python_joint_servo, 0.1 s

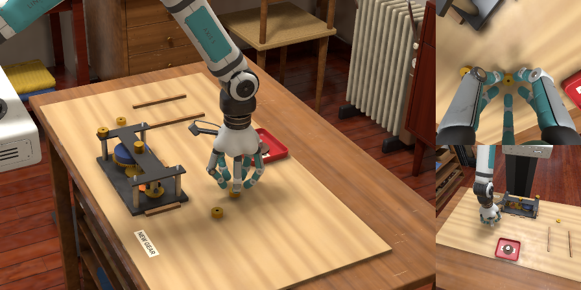R joints 7 50 98 -1 32 0, 596 -67 811, -1 -1 -100, 99 -12 0, 38, tips 0 -28 147, 26 -8 146, 16 22 146, -16 21 147, -26 -8 147. Torso joints 724. Base. Camera -70 -1248 1748, 39 75 -53, 89 -46 1
arm.servo_j([0.124, 0.873, 1.718, -0.009, 0.553, 0.001])
arm.gripper.move(0.038)
arm.move_thumb(0.000, -0.028, 0.147)
arm.move_index(0.026, -0.008, 0.146)
arm.move_middle(0.016, 0.022, 0.146)
arm.move_ring(-0.016, 0.021, 0.147)
arm.move_little(-0.026, -0.008, 0.147)
torso.move(0.724)
base.move(0.000, 0.000, 0.000)

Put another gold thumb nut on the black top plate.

arm.servo_j([0.123, 0.915, 1.703, -0.010, 0.525, 0.002])
arm.move_thumb(0.000, -0.028, 0.146)
arm.move_index(0.026, -0.009, 0.147)
arm.move_ring(-0.016, 0.022, 0.147)
arm.move_little(-0.025, -0.009, 0.147)
